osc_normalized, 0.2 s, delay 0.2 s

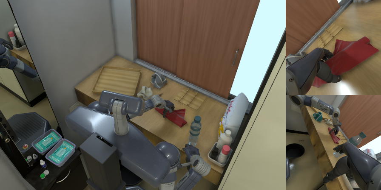R 293 -231 932, 15 15 -98, 71 67 21, 96, tips 15 -12 123, 21 105 125, 4 106 125, -13 107 122, -28 104 102. L 605 87 814, 1 0 -100, -99 14 -1, 69, tips 15 -6 125, 21 -90 126, 4 -91 125, -12 -89 121, -28 -89 109. Base. Camera -453 -498 2235, 55 43 -72, 60 -80 -1

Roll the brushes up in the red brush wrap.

[0.000, 0.000, 0.000, 0.000, 0.000, 0.000, -1.00, 0.000, 0.000, 0.000, 0.000, 0.000, 0.000, 0.000, 0.000, 0.000, 0.000, 0.000, 0.000, 0.000, 0.000, 0.000, 0.000, 0.000, 0.000, 0.000, 0.000, 0.000, -0.13, 0.000, 0.000, 0.000, 0.000, 0.000, 0.000, 0.000, 0.007, 0.000, 0.000, 0.000, 0.000, 0.001, 0.006, 0.000, 0.000, 0.000, 0.000]
